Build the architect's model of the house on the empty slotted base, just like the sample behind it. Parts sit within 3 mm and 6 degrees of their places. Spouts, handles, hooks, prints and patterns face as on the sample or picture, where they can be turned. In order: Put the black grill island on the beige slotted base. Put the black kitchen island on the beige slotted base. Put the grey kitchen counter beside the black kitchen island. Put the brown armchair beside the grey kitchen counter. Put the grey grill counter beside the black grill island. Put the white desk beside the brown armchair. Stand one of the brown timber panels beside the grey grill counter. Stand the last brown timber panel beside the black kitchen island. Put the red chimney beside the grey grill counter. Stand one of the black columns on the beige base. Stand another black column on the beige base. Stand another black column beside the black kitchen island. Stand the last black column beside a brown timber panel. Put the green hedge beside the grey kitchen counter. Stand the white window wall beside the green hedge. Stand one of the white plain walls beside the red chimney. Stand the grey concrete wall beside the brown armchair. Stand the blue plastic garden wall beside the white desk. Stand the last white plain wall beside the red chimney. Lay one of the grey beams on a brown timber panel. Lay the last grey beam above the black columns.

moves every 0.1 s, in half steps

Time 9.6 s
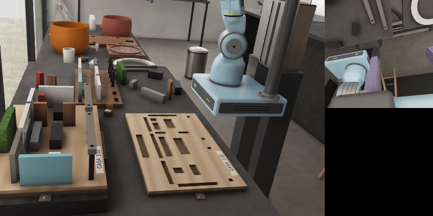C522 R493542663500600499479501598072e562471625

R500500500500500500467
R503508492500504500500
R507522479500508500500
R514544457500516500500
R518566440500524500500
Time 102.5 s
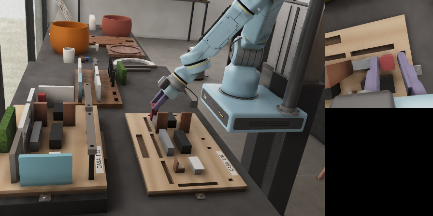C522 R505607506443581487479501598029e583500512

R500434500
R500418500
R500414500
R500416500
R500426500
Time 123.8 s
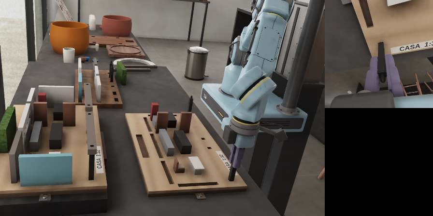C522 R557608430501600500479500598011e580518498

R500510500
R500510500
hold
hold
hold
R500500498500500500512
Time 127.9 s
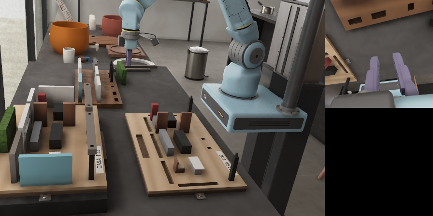C522 R478588561501600499480501598023e541485564

R443500597
R443502595
R445512592
R450520584
R466528560
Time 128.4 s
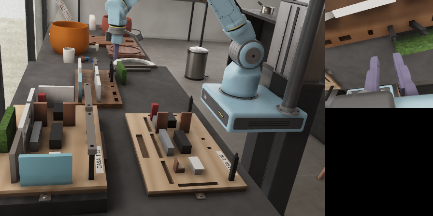C522 R463591586501600499480501598023e529491575

R479530538
R490520517
R496506503502500500500
R500500500
hold
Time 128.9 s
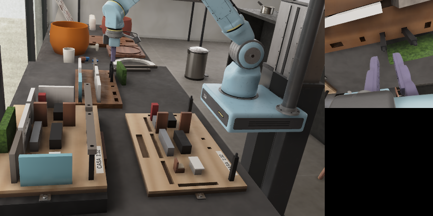C522 R461595589501600499480501598023e525495577

R500502500
R500514500
R500528500
R500550502
R498566502
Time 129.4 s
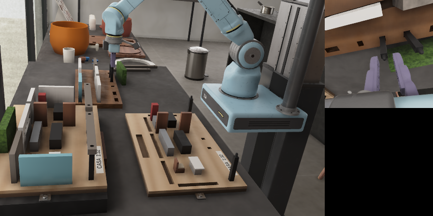C522 R461603589501600499480501598023e522497578

R498560502
R500538502
R500516500
hold
R500500500
hold
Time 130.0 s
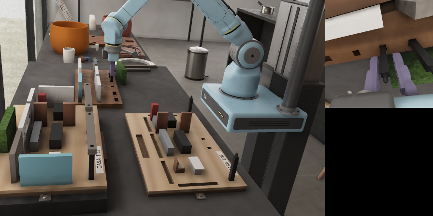C522 R461610589501600499480501598023e518502578

R500500500500500500486
R500500502
R499500504
R499500504
R500498502
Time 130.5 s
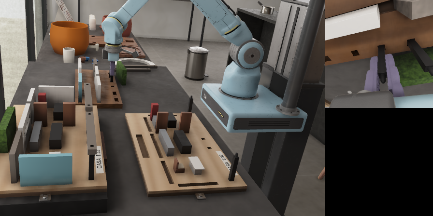C522 R461610590501600499480501598011e518502578

R500486500
R500470498500500500497
R505444491500500500497
R513424482500500500497
R525412467500500500497
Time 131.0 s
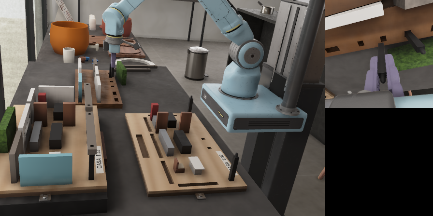C522 R462599588500600499480501598011e524496577

R534418454
R544430439
R550446428
R555464421
R560482417
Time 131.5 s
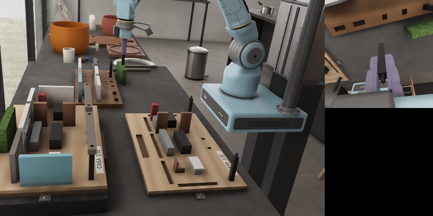C522 R473582573500600500480500598011e541484570

R560494415
R558498415
R560500415
R560500415
R560500413
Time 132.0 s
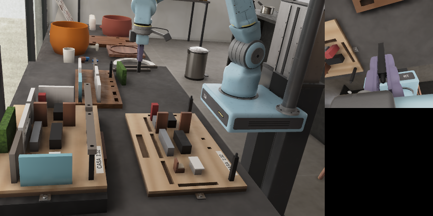C522 R491581548501600500480500598011e553479563

R560500415
R562500413
R562500413e535496468
R560500413
R560500413
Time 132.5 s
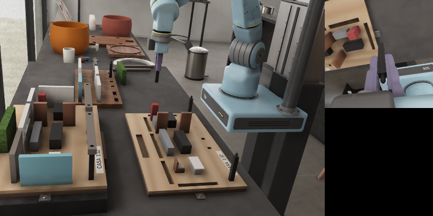C522 R508581525501600500480500598011e562477555

R560500413
R562500413
R562500413
R560500415
R560502415
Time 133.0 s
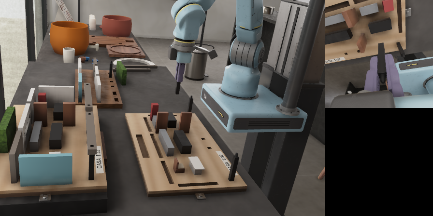C522 R523581504500600500480500598011e569479547

R562506413
R560518417498498500500
R557534419
R550550428
R547564434
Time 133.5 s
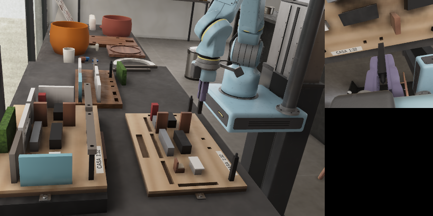C522 R540588480501600500479500598011e573484533

R542574441
R537576450500500500500
R523558467
R510536483
R505518495
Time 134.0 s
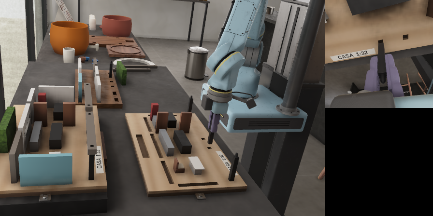C522 R548604469501600501479500598011e573495519

hold
hold
hold
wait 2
R498504502
R498510502
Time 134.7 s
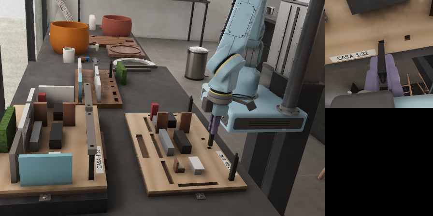C522 R549605468501600500479500598011e573495519

R500512502
R500512500
R500510500
R500510500
R500512500
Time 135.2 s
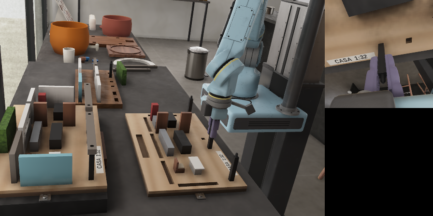C522 R549608469501600500479500598011e572497517

hold
hold
hold
R500502500500500500512
hold
R500502498
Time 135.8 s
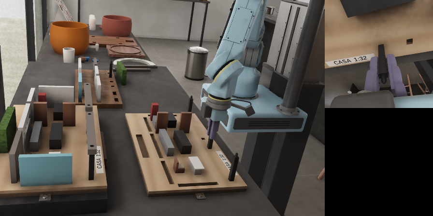C522 R549609469501600500479500598018e572497517

R501500496
R500496498
R500484500
R500466500
R500440500
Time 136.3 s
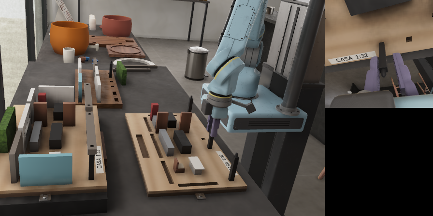C522 R549606468501600500479500598023e573495518

R498418502
R492420513
R482440526
R467468550
R452488572
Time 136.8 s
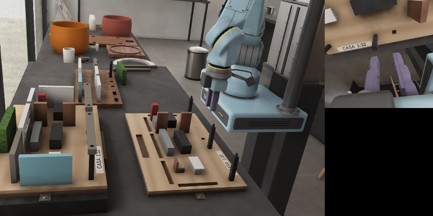C522 R545589474501600500479500598023e574486530

R442498585
R440500589
R439500591e480484542
R439500593
R437500594
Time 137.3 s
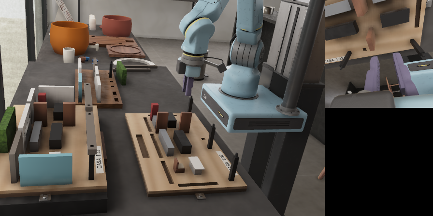C522 R530588496501600500479500598023e568481542

R437500592
R439500591
R439500593
R439500591
R439500591
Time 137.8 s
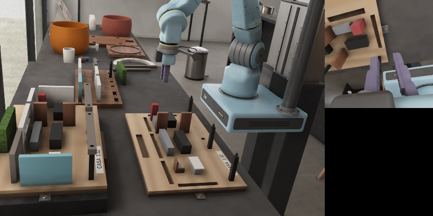C522 R511588523501600500479501598023e560479553

R439500593
R439500595
R439500593
R439500593
R439500593
